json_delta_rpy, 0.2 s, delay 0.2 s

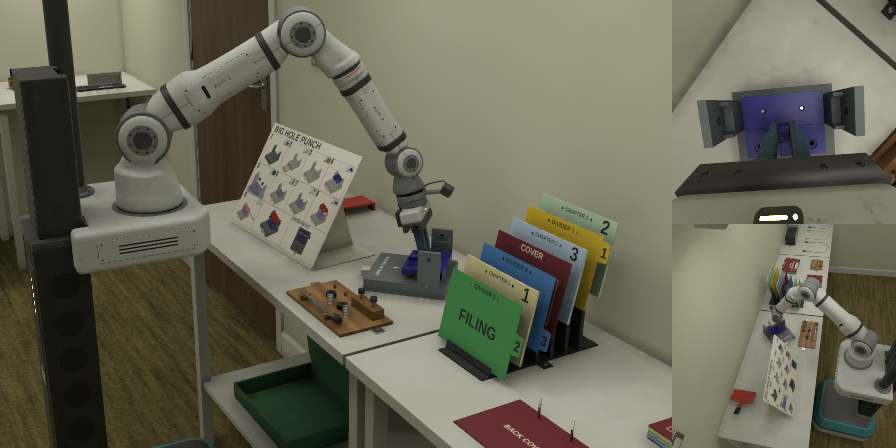R 639 -229 75, 19 -18 -97, -68 -73 0, 16. Base. Camera -389 -1879 850, 41 85 -34, 90 -43 0

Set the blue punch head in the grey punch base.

{"arm": {"grip": 0.07}}
